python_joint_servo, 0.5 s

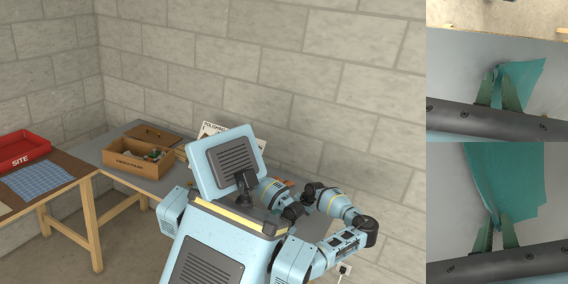R joints 130 34 -98 94 104 -67 63, 560 -92 24, 5 34 -94, 9 93 34, 15. L joints 135 -11 -99 95 105 -98 98, 354 -69 23, 3 34 -94, 10 94 34, 15. Torso joints 327. Base. Camera -804 -409 1137, 75 45 -48, 54 -84 6
right.servo_j([2.262, 0.587, -1.715, 1.636, 1.815, -1.169, 1.104])
right.gripper.move(0.015)
left.servo_j([2.359, -0.189, -1.722, 1.664, 1.825, -1.706, 1.712])
left.gripper.move(0.015)
torso.move(0.327)
base.move(0.000, 0.000, 0.000)

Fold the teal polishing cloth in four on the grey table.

right.servo_j([2.265, 0.586, -1.714, 1.630, 1.823, -1.182, 1.101])
right.gripper.move(0.027)
left.servo_j([2.360, -0.187, -1.714, 1.660, 1.831, -1.709, 1.707])
left.gripper.move(0.027)
